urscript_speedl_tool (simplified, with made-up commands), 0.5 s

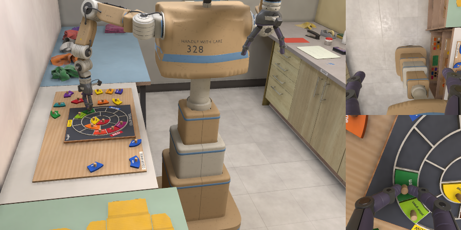R -419 850 1567, 1 100 -2, 57 -2 -82, 6, tips 0 -10 145, 0 13 146. L 338 389 1180, 0 100 0, -98 0 -19, 126, tips 0 75 146, 0 -74 147. Base. Camera 897, 1 49 87, 100 -3 0

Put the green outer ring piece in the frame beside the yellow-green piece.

right: speedl(in_tool([0.002, 0.001, -0.018, 0.00, 0.00, 0.00]), a=5)
right: rq_move(222)
right: set_thumb([0.000, -0.040, 0.014])
right: set_index([0.000, 0.057, 0.022])
left: speedl(in_tool([0.000, 0.000, 0.000, 0.00, 0.00, 0.00]), a=5)
left: rq_move(0)
left: set_thumb([0.000, 0.000, 0.000])
left: set_index([0.000, 0.000, 0.000])
set_base([0.000, 0.000, 0.000])
